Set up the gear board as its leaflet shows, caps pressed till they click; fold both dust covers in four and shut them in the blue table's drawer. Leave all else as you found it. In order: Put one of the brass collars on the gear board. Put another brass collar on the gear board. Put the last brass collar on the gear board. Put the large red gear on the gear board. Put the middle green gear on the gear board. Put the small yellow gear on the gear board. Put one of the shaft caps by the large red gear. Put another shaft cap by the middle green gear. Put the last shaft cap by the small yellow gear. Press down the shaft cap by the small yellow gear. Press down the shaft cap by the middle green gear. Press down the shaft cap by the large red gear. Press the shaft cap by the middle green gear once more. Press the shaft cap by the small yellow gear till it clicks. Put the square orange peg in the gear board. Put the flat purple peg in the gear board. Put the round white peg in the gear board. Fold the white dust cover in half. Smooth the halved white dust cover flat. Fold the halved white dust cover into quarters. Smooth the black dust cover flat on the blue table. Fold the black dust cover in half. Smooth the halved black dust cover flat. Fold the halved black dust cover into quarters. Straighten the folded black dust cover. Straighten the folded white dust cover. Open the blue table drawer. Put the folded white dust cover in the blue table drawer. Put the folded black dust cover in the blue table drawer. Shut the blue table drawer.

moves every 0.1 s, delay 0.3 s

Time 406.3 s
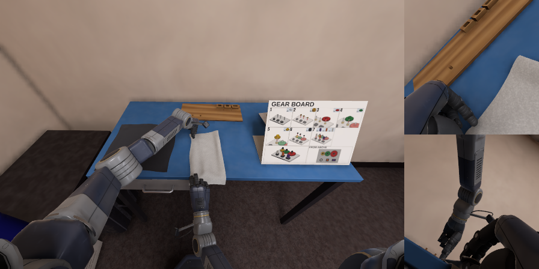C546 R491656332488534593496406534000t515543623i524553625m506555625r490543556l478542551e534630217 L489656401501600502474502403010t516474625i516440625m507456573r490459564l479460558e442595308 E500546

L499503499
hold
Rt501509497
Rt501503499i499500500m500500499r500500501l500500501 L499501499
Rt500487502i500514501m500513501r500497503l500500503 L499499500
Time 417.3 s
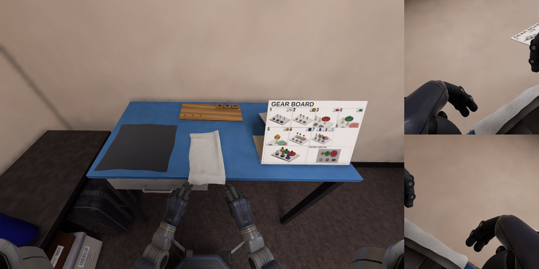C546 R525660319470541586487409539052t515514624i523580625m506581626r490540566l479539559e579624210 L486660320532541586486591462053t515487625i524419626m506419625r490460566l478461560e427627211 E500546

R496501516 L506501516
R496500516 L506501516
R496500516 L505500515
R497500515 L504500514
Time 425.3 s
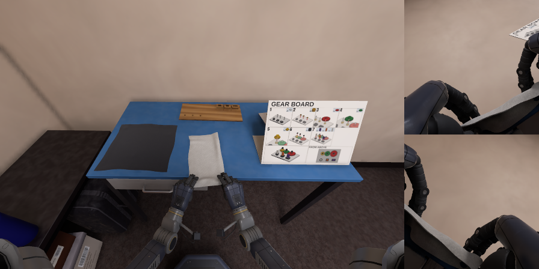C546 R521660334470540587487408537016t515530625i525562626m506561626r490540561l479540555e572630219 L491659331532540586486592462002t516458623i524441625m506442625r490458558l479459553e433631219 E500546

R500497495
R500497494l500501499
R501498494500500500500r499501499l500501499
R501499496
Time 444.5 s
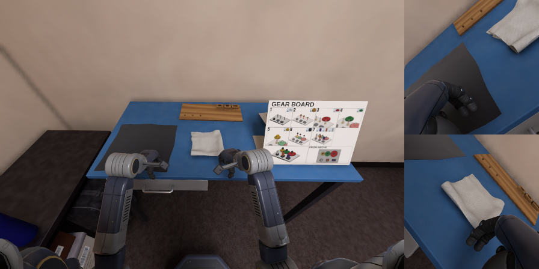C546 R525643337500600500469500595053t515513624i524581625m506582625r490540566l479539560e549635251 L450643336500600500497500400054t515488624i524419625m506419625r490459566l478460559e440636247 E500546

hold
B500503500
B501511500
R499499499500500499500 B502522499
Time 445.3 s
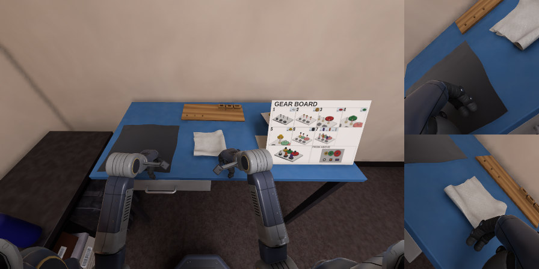C546 R524643337500600500469500595053t515513624i524581625m506582625r490540566l479539560e547635251 L449643336500600500497500400054t515488624i524419625m506419625r490459566l478460559e438636247 E500546

B505561498
B505562498
B504561498
B504559498
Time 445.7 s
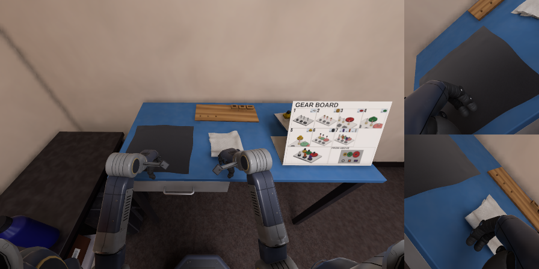C546 R525643337500600500469500595053t515513624i524581625m506582625r490540566l479539560e549635251 L450643336500600500498500400054t515488624i524419625m506419625r490459566l478460559e440636247 E500546

B504555498
B504548498
B503538499
B502528499
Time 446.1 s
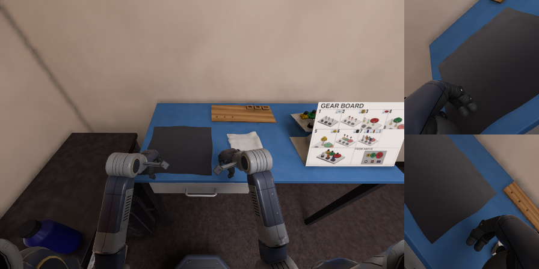C546 R525643337500600500469500595053t515513624i524581625m506582625r490540566l479539560e550635251 L451643336500600500497500400054t515488624i524419625m506419625r490459566l478460559e441636247 E500546

B501517499
B501507500
hold
hold
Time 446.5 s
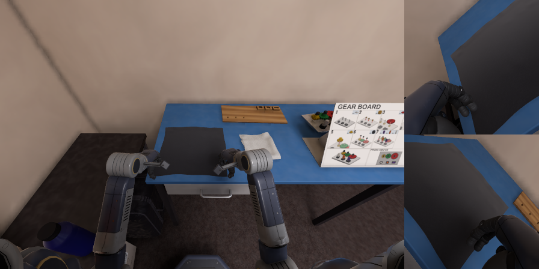C546 R526643337501600500469501595053t515513624i524581625m506582625r490540566l479539560e551635251 L451643336501600500497500400054t515488624i524419625m506419625r490459566l478460559e442636247 E500546

hold
hold
hold
hold
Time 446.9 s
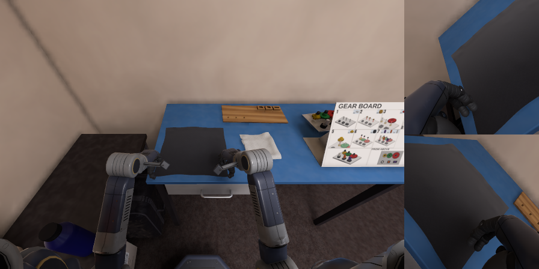C546 R525643337500600500469500595053t515513624i524581625m506582625r490540566l479539560e548635251 L450643336500600500497500400054t515488624i524419625m506419625r490459566l478460559e440636247 E500546

hold
hold
R501501499 L500501500
R501503500 L500503501
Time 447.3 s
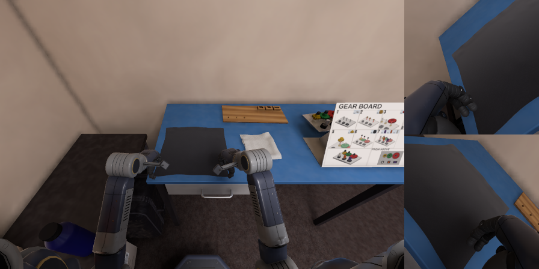C546 R525643337500600500469500595053t515513624i524581625m506582625r490540566l479539560e549635251 L450643336500600500497500400054t515488624i524419625m506419625r490459566l478460559e440636247 E500546

R501507501499500500500 L500507501499500500500
R501510501 L500510502
R502512501 L500512503499501500500
R502513501499500500500 L500512502
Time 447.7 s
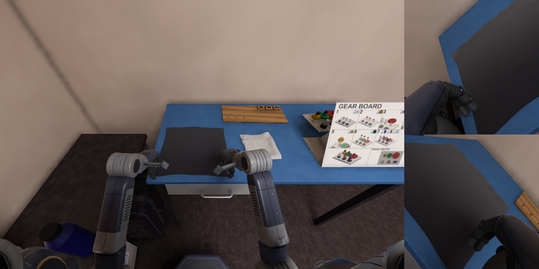C546 R525646337500600499469501595053t515513624i524581625m506582625r490540566l479539560e549635251 L450646337500600499497499400054t515488624i524419625m506419625r490459566l478460559e440636247 E500546

R501513501 L500513501499500500500
R501513500 L500513501
R500513499 L501513500
R500511499 L501511500
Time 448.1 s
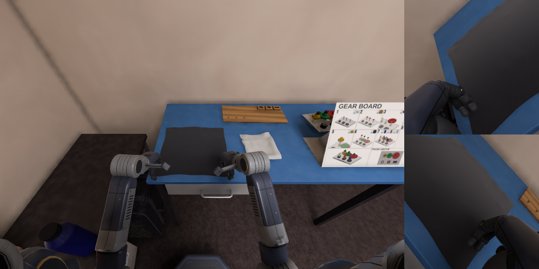C546 R526651338500600497469503595053t515513624i524581625m506582625r490540566l479539560e550636249 L450651338500600498497498400054t515488624i524419625m506419625r490459566l478460559e441636245 E500546

R500508499 L500508499
R500505500 L500505499
hold
hold
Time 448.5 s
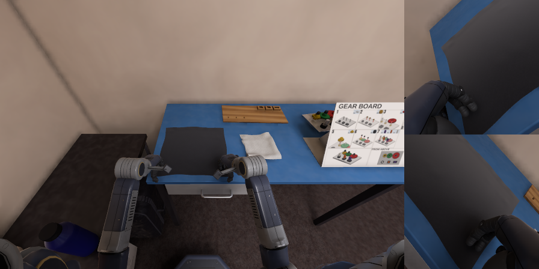C546 R526656338500600498469502595053t515513624i524581625m506582625r490540566l479539560e550636247 L450656338500600497497497400054t515488624i524419625m506419625r490459566l478460559e442636243 E500546

R500501497 L500501498
R500501495 L500501496
R500501493 L500501492
R500501490 L500501489
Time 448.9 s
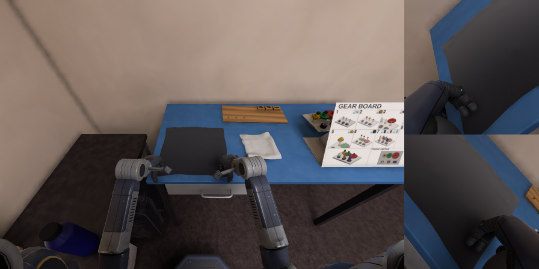C546 R526656338500600498469502595053t515513624i524581625m506581625r490540566l479539560e550636246 L450656338500600498497498400054t515488624i524419625m506418625r490459566l478460559e443636243 E500546

R500501488m501500501 L500501487
R500501487 L500501486m500501501
R500502486m501499501 L500501486
R500502486 L500502487
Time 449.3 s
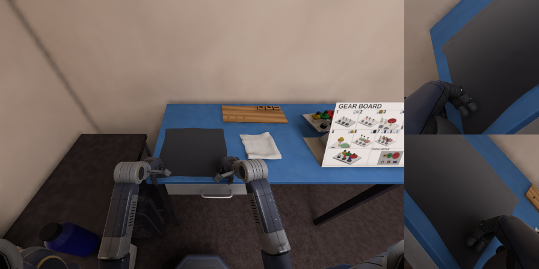C546 R526656335500600498469502595054t515513624i524581625m506582625r490540566l479539560e551636243 L450656335500600498497498400054t515488624i524419625m506418625r490459566l478460559e445636239 E500546

R500502487m500498500 L500502487
R500502487 L500502486
R500502487 L500502487
R500502488m499499500 L500502488
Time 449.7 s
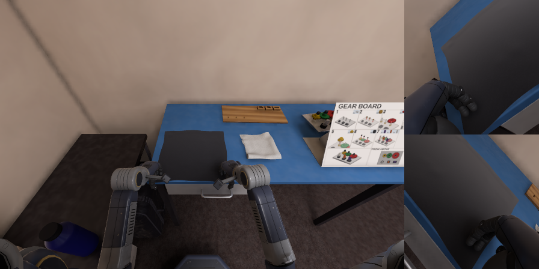C546 R526656330500600499469501595054t515513624i524581625m507582625r490540566l479539560e553636239 L450656330500600499497499400054t515488624i524419625m506418625r490459566l478460559e449636234 E500546

R500502491 L500502491
R500502494m499499501 L500502493
hold
R500502497
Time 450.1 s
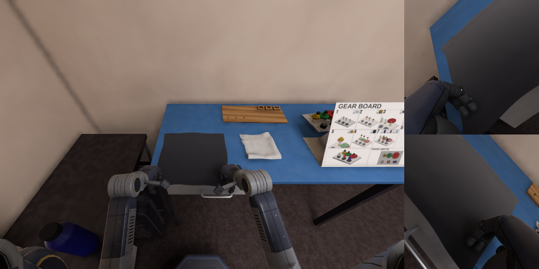C546 R526656326500600499469501595053t515513624i524581625m506581625r490540566l479539560e554636235 L450656326500600499497499400054t515488624i524419625m506418625r490459566l478460559e452635230 E500546

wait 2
R500500498m501500500 L500500498
R500498498 L500499498
R500496497501500500500 L500497498501499500500m500501500
R500495496504500501500 L500495496504498500500
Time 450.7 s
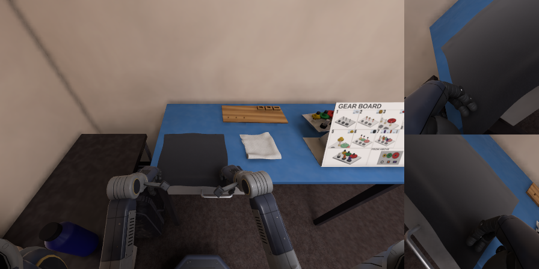C546 R526656325500600499469501595053t515513624i524581625m506581625r490540566l479539560e554636234 L450656325500600499497499400054t515488624i524419625m506418625r490459566l478460559e452635229 E500546

R501497494507500502500 L500496494507497500500
R501499493510500503500 L500498493510497500500
R500500493511500504500 L500500493511497500500m500499500
R500501494511500504500 L500501494511497501500
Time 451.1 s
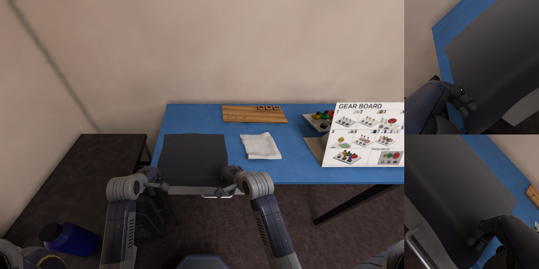C546 R526655324499600502469498595053t515513624i524581625m507581625r490540566l479539560e556635229 L450655324500600502499502400054t515488624i524419625m506419626r490459566l478460559e456634224 E500546

R500501496511500504500 L500501496511498501500
R500501497511500503500 L500501497511499500500
R500501497511500503500 L500501497512500500500e505488476
R500501497511500504500 L500501497512500501500
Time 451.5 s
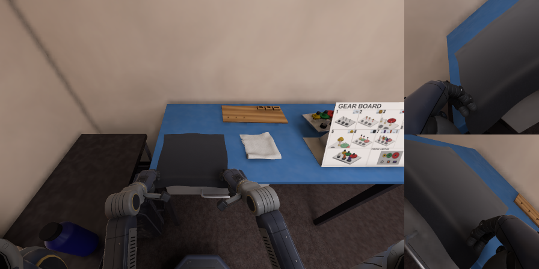C546 R526655323494598518469481593053t515513624i524581625m507581625r490540566l479539560e560632217 L450655322499598518503518402054t515488624i524419625m506419626r490459566l478460559e464629213 E500546

R500501497511500504500 L500501497511500501500
R499502498511500503500 L500502498511500500500
R499503499511500503500 L500503499512500500500
R499503500511500504500 L500503500512500500500
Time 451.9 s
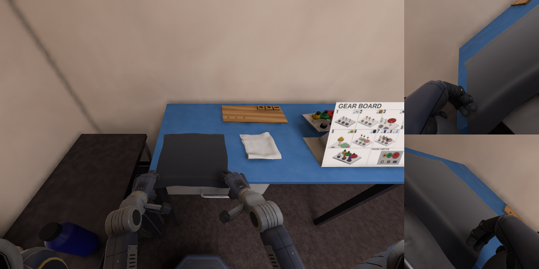C546 R526655322489593534471464589053t515513624i524581625m507581625r490540566l479539560e563628208 L450655322498594535503535406054t515488624i524419625m506418626r490459566l478460559e466624204 E500546

R500503500511500504500 L500504500511500500500
R500504501510500503500 L500504500511500501500
R499504501510500503500 L499504501512500501500
R499504501511500504500 L499504502512500500500
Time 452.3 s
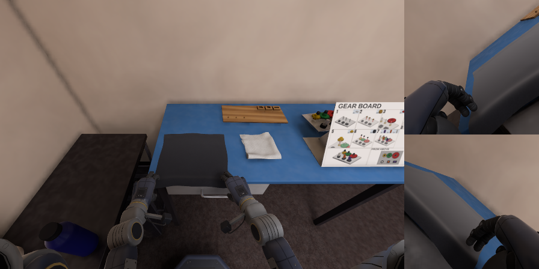C546 R525656323483585551473447580053t515513624i524581625m507581625r490540566l479539560e566624203 L450656323499585552503552415054t515488624i524419625m506418626r490459566l478460559e460621197 E500546

R500504502511500504500 L500504502511500500500
R500504502511500503500 L500504502511499501500
R499505502511500503500 L500505503512499501500
R499505503511500504500 L500505503512500500500
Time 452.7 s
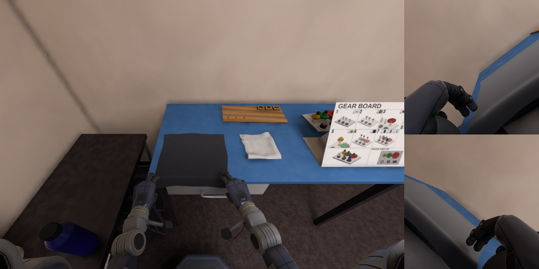C546 R525657324479576562476435572053t515513624i524581625m507581625r490540566l479539560e570623203 L450657324498576565503565424054t515488624i524419625m506418626r490459566l478460559e447621195 E500546

R499505504511500504500 L500505504511500500500
R499505504511500503500 L500505504511500500500
R499505503510500503500 L500505504511500501500
R499504503510500504500 L500505503511500501500
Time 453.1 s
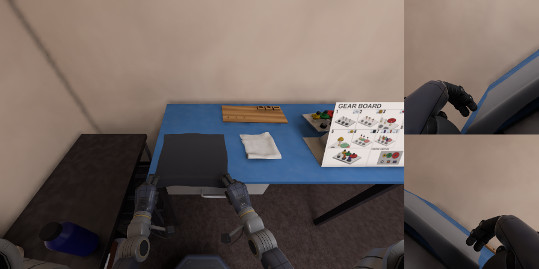C546 R524659326475563573480423560053t515513624i524581625m507581625r490540566l479539560e572625206 L450659326497564577503577436054t515488624i524419625m506418626r490459566l478460559e440622198 E500546

R499504503510500504500 L500504503511500500500
R499504504510500503500 L500504503510500500500
R499503503507501502500 L500503503508500500500
R499502502504500501500 L500502502505500500500
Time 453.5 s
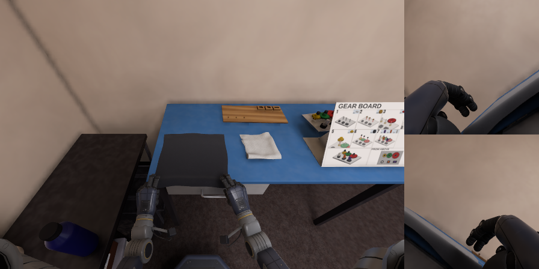C546 R524660328472550582485413547053t515513624i524581625m507581625r490540566l479539560e571627210 L450661328497550587502587450054t515488624i524419625m506418626r490459566l478460559e437625203 E500546

hold
R500500499501500500500
hold
hold
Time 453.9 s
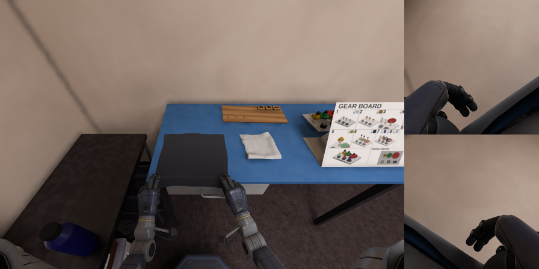C546 R523661329471541587487409539053t515513624i524581625m507581625r490540566l479539560e569629213 L450661329497541591502591460054t515488624i524419625m506418626r490459566l478460559e438627207 E500546

hold
hold
R500500500 L500500500
hold
R500500500
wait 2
Rt500505500i500496500m500496500 Lt500495500i500504500m500505500
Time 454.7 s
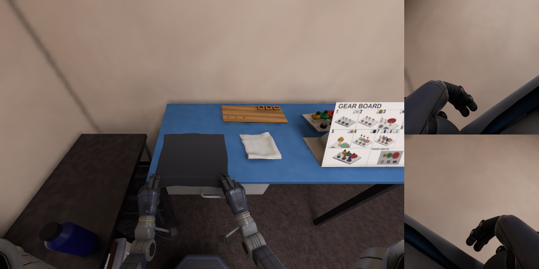C546 R523661329471540587487409538053t515513624i524581625m507581625r490540566l479539560e569629214 L450662329497541591502591459054t515488624i524419625m506418626r490459566l478460559e438627207 E500546

Ri500495500m500495500 Li500505500
Rt500505500i500495500m500495500 Lt500495500i500505500m500505500
Rt500504500i500496500m500495500 Lt500496500i500505500m500505500
Rt500503500i500496500m500495500 Lt500496500i500505500m500505500
Rt500503500i500496500m500495500 Li500505500m500505500
Rt500503500i500496500m500495500 Lt500497500i500505500m500506500
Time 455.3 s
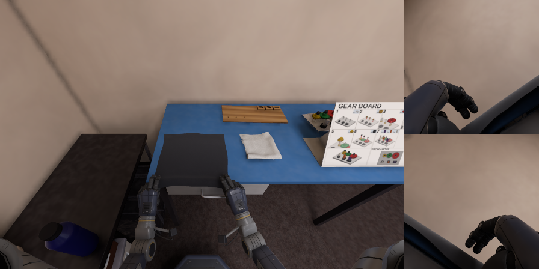C546 R523661329471540587487409538043t515518624i524576625m507576625r490540566l479539560e569629214 L450662329497541591502591459044t515483624i524424625m506424626r490459566l478460559e438627207 E500546

Rt500504500i500497500m500495500 Lt500496500i500505500m500506500
Rt500504500i500496500m500495500 Li500505500m500506500
Rt500504500m500495500 Lt500496500i500505500m500506500
Rt500504500i500497500m500495500 Lt500496500i500505500m500506499
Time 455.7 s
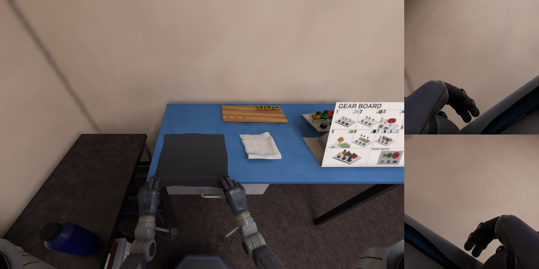C546 R523661329471540587487409538033t515521624i524571625m506569625r490540566l479539560e569629214 L450662329497541591502591459033t515479624i524431625m506431626r490459566l478460559e438627207 E500546

Rt500504500i500497500m500494499 Lt500496500i500505500m500507499
Rt500504500i500497500m500493499 Lt500496500i500506500m500507499
Rt500504500i500497500m500496499 Lt500496500i500507499m500504499
Rt500504500i500497500m500498499 Lt500496500i500508499m500502499
